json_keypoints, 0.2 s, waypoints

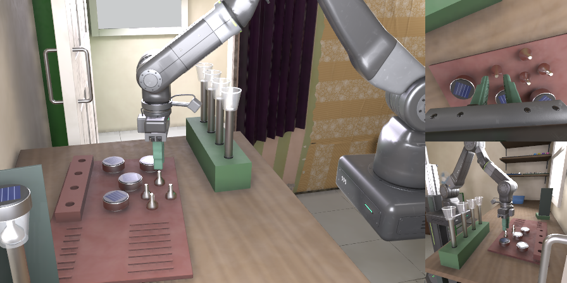R 611 -140 71, 0 0 -100, 13 99 0, 25. Camera 628 818 527, -14 -91 -39, -99 14 1
{"arm": {"points": [611.1, -140.1, 191.5, 608.3, -162.8, 71.5, 614.3, -117.7, 71.4]}}

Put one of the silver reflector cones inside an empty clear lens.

{"arm": {"points": [611.3, -140.2, 191.8, 608.2, -162.7, 71.8, 614.2, -117.7, 71.8]}}
